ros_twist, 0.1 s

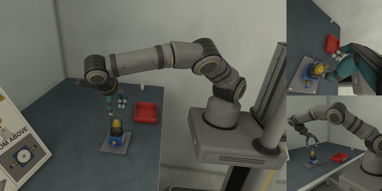R 490 126 1009, 0 0 -100, -39 -92 0, 51, tips 13 9 105, 18 72 106, 4 73 105. Base. Camera 362 699 1371, 5 -89 -46, -100 -8 5

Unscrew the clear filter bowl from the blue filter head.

twist: {linear: {x: 0.000, y: -0.001, z: -0.092}, angular: {x: 0.00, y: 0.00, z: -0.69}}
gripper: {position: 0.058}
thumb: {thumb_x: 0.000, thumb_y: 0.000, thumb_z: 0.000}
index: {index_x: 0.000, index_y: 0.000, index_z: 0.000}
middle: {middle_x: 0.000, middle_y: 0.000, middle_z: 0.000}
cmd_vel: {linear: {x: 0.000, y: 0.000}, angular: {z: 0.00}}
